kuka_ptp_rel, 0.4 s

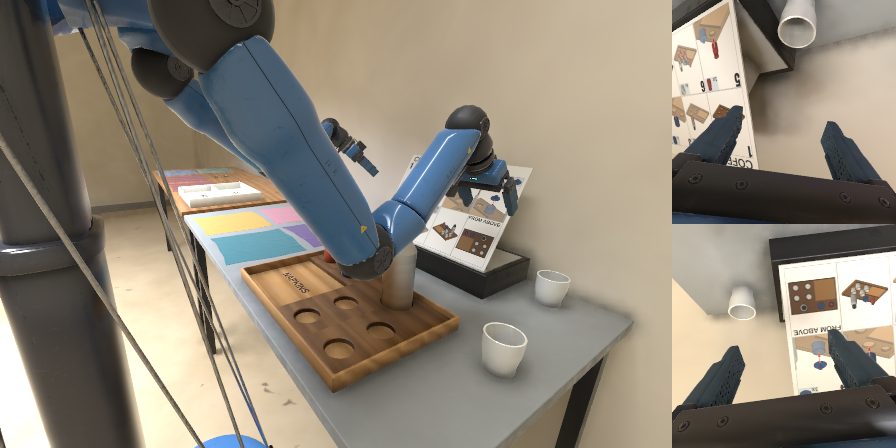R joints -4 29 105 1 -95 -1, 682 -171 1064, 63 6 -77, -10 100 0, 94. L joints 23 49 66 39 -85 -51, 768 358 1072, 61 -43 -67, 58 82 0, 89. Torso joints 672. Base. Camera -14 -579 1233, 53 80 -30, 84 -55 2

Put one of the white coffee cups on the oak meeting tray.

R: PTP_REL {A1 5.20, A2 7.05, A3 -13.98, A4 -0.50, A5 8.24, A6 1.31}
L: PTP_REL {A1 0.01, A2 -0.03, A3 0.08, A4 0.01, A5 -0.04, A6 0.02}
